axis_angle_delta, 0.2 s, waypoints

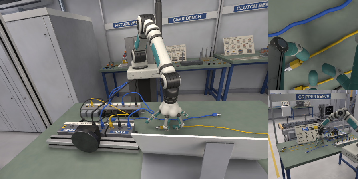R 637 174 21, 0 0 -100, 99 16 0, 33, tips 0 -24 132, 112 -36 130, 14 20 132, -15 20 132, -113 -37 129. Base. Camera 1152 87 473, -90 -14 -41, -10 99 -11

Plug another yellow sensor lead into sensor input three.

position: 0.1 -1.1 0.0; rotation: -0.98 0.19 -0.09 0.3; thumb: 0.0 0.0 0.0; index: 0.0 0.0 0.0; middle: 0.0 0.0 0.0; ring: 0.0 0.0 0.0; little: -0.1 0.0 0.0
base: 0.0 0.0 0.0
